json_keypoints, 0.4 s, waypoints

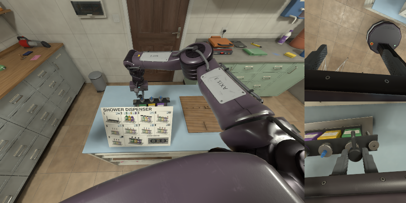R 601 -82 209, 0 0 -100, 22 97 0, 27. L 326 485 457, 0 0 -100, 0 -100 0, 110. Base. Head -17 52. Camera 128 -19 749, 59 -19 -79, -30 -95 0
{"right": {"points": [601.1, -81.7, 328.9, 596.2, -104.5, 208.9, 606.6, -59.0, 208.9]}, "left": {"points": [326.2, 485.3, 576.9, 326.0, 420.0, 457.0, 326.0, 550.0, 456.7]}, "base": [0.0, 0.0, 0.000], "head": [-0.304, 0.906]}

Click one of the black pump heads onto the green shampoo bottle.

{"right": {"points": [608.4, -90.1, 326.6, 606.5, -99.8, 206.6, 610.9, -80.3, 206.6]}, "left": {"points": [326.0, 484.3, 577.2, 325.7, 419.2, 457.3, 325.8, 549.2, 457.2]}, "base": [0.1, -0.1, 0.000], "head": [-0.301, 0.906]}
